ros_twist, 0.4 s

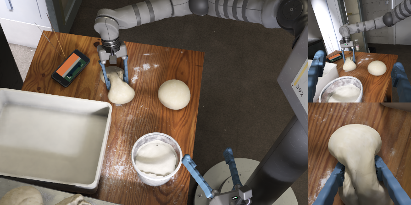R 551 -428 22, 0 41 -91, 100 1 0, 48. L 413 42 289, 5 -100 -7, -95 -2 -32, 124. Camera 743 411 1328, -20 -47 -86, -95 30 5

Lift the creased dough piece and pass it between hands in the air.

right_twist: {linear: {x: 0.001, y: -0.004, z: 0.128}, angular: {x: 0.00, y: 0.00, z: 0.01}}
right_gripper: {position: 0.044}
left_twist: {linear: {x: 0.050, y: -0.091, z: -0.019}, angular: {x: 0.17, y: 0.16, z: 0.11}}
left_gripper: {position: 0.124}
